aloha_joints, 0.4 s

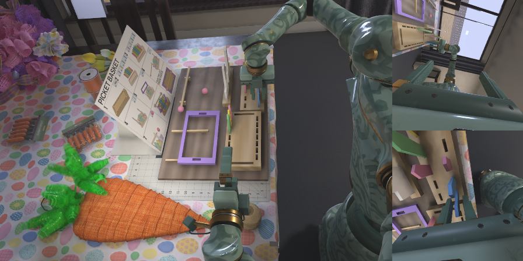R joints 100 70 -88 126 -128 108 -68, 432 -304 84, 0 -1 -100, -100 1 0, 24. L joints 93 71 -76 110 -22 60 -11, 484 159 304, 0 -100 0, 1 0 100, 110. Torso joints 194. Base. Camera 390 654 1011, 20 -64 -74, -98 -11 -16
[1.622, 1.233, -1.330, 1.927, -0.383, 1.043, -0.190, 1.00, 1.742, 1.225, -1.528, 2.203, -2.233, 1.893, -1.193, 0.22, 0.194, 0.000, 0.000, 0.000]

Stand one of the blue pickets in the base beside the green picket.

[1.622, 1.233, -1.331, 1.927, -0.383, 1.043, -0.190, 1.00, 1.744, 1.225, -1.528, 2.201, -2.232, 1.896, -1.196, 0.00, 0.194, 0.000, 0.000, 0.000]
